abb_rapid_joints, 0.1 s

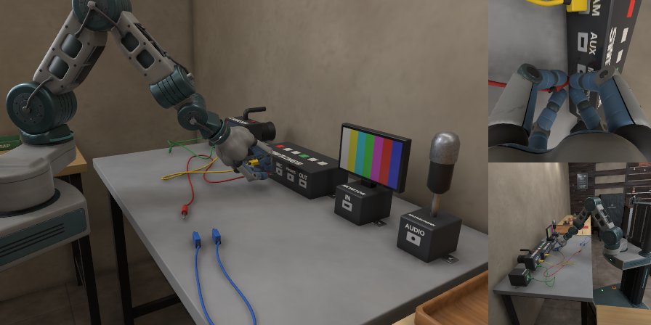R joints -38 95 30 119 -24 -12 17, 578 -246 54, 68 -32 -66, 13 -84 53, 13, tips 0 -19 157, 13 0 155, 0 13 155, -20 0 157. Torso joints 531. Base. Camera -237 -788 391, 76 57 -31, 60 -80 0
MoveAbsJ [-38.1,95.0,30.5,119.0,-24.0,-12.2,17.1], vmax, fine, tool0;
g_MoveTo 12.6;
Set_thumb [0.0,-18.9,157.1];
Set_index [13.1,0.0,155.0];
Set_middle [0.0,12.7,155.0];
Set_ring [-19.9,0.0,157.4];
Set_torso [530.9];
Set_base [0.0,0.0,0.0];

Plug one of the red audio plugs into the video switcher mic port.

MoveAbsJ [-37.8,94.2,30.9,118.2,-23.7,-12.1,17.7], vmax, fine, tool0;
g_MoveTo 9.3;
Set_thumb [0.0,-15.4,155.8];
Set_index [12.4,0.0,154.8];
Set_middle [0.0,12.1,154.8];
Set_ring [-14.3,0.0,155.1];
Set_base [-0.1,0.0,0.0];
